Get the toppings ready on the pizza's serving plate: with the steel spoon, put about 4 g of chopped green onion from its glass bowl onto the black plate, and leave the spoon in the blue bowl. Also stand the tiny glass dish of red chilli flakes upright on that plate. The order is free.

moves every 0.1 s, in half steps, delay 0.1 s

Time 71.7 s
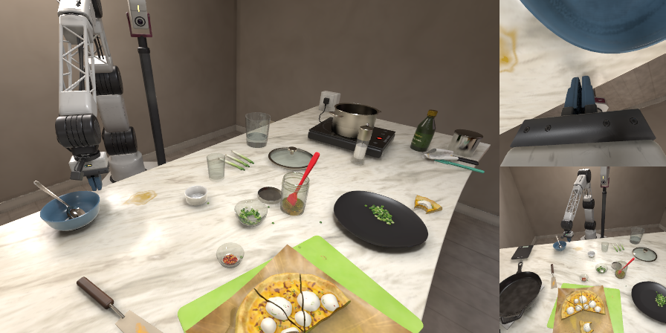C529 R378620424500600500408500461003e335482546

hold
hold
R515486495
R533472492
R561454487500502500500
R586444482500504500500
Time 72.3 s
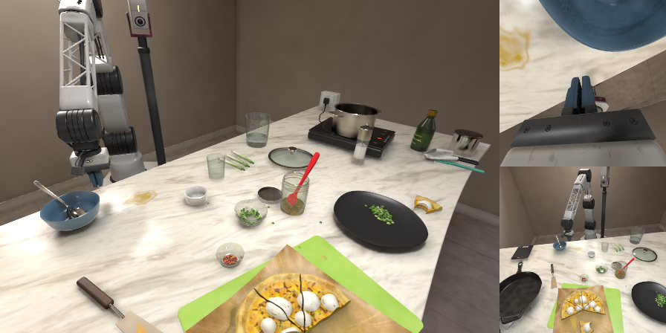C529 R381616423500600500408500461003e335482547

R607450476502504500500
R621468472502504500500
R629486470500504500500
R629498472
R629504472500504498500
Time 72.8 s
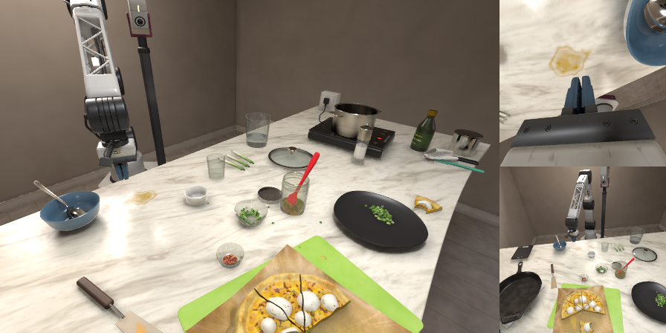C529 R409606417499600500407500464003e344484539

R629506470500504498500
R629506470500504498500
R631506470500504500500
R631504472500504500500
R629504472500504498500
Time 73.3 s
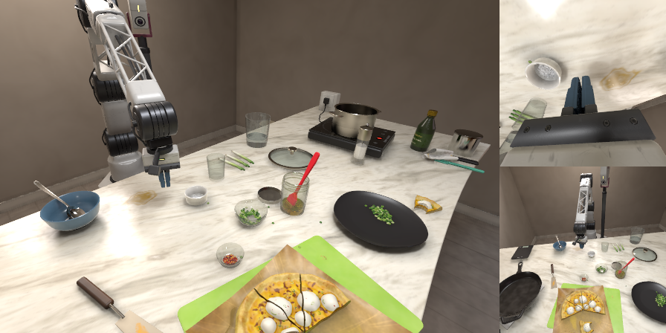C529 R443607410500600500405500468003e361491525

R629504470500504498500
R629506470500504498500
R629506470500504498500
R629506470498504500500
R629508472498504500500
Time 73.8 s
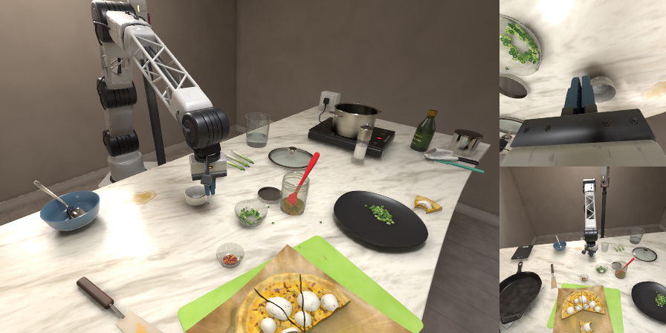C529 R478608402500600501404500471003e381503512

R623512473500504498500
R591536477
R554560486500502500500
R523566494
R506552499
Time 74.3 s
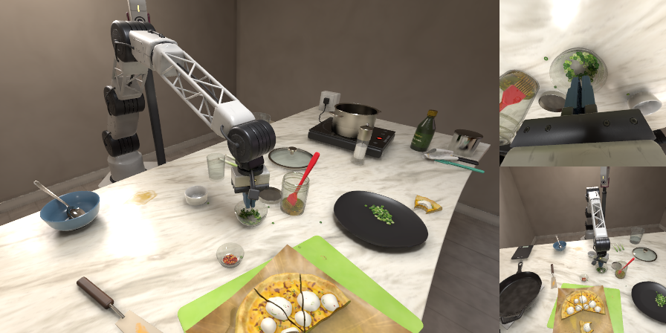C529 R504615396499600500403500474003e399517502

R500530498500500498500
hold
hold
hold
hold
